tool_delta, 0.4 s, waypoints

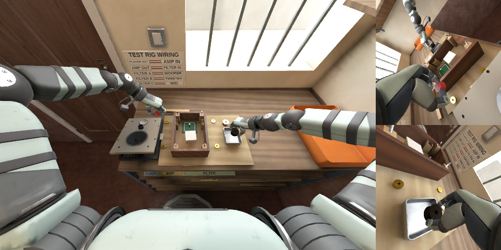R 247 558 346, 0 100 0, -64 0 77, 21, tips 12 16 104, 12 60 105, 6 38 53, -9 36 47. L -148 473 392, -1 100 0, -100 -1 -1, 9, tips 14 -23 91, 15 -53 92, 6 -37 55, -8 -35 49. Base. Head 0 55. Camera 637, 0 82 57, 100 0 0

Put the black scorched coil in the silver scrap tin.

R502502510500500501485t501516496i502483496m500500500r500500500 L500500500500500500491t500498499i501506497m500500499r500500500 B500500500
